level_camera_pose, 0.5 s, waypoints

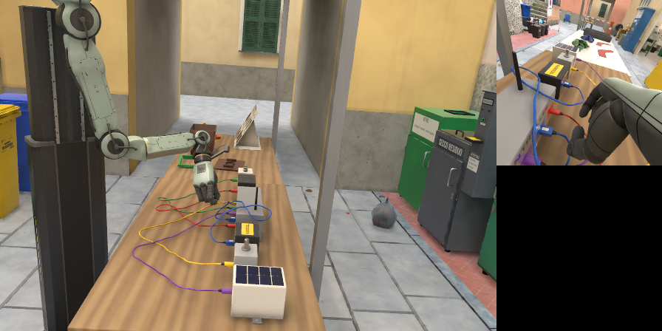R -81 590 1404, 35 93 -7, -13 -3 -99, 9, tips 23 36 126, 24 76 128, 8 53 87, -14 49 77. Base. Camera 697, 2 29 96, 100 -7 0
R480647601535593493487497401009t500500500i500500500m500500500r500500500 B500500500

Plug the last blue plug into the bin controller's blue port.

R471640601535594493487497401019t500493502i499506503m500500503r500500502
